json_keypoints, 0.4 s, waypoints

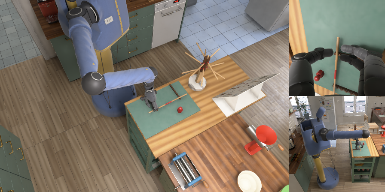R 703 -246 955, 28 -13 -95, -87 38 -31, 18, tips 0 -21 158, 15 20 160, -15 19 160. Base. Camera 1076 -909 2419, -28 42 -86, 80 60 3
{"arm": {"points": [669.6, -231.1, 1069.4, 719.4, -253.7, 960.9, 686.2, -239.3, 949.3], "thumb": [0.0, -21.0, 158.1], "index": [15.2, 19.6, 160.0], "middle": [-15.2, 19.5, 159.9]}, "base": [0.0, 0.0, 0.000]}

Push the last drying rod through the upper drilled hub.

{"arm": {"points": [680.0, -234.8, 1028.5, 730.9, -256.9, 920.5, 697.7, -242.4, 908.6], "thumb": [0.0, -20.9, 158.2], "index": [15.2, 20.0, 160.4], "middle": [-15.2, 19.6, 159.8]}}
